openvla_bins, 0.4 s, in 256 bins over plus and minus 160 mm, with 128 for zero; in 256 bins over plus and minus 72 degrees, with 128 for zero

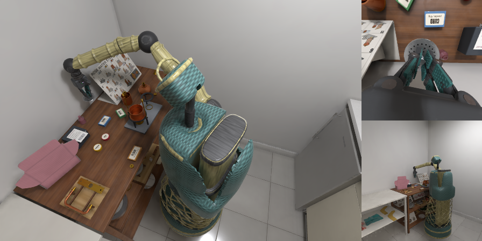R -642 -180 1290, 2 62 78, -59 64 -50, 10. Base. Camera 1091, -1 -62 -78

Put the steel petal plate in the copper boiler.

186 114 83 128 140 144 1 128 128 128
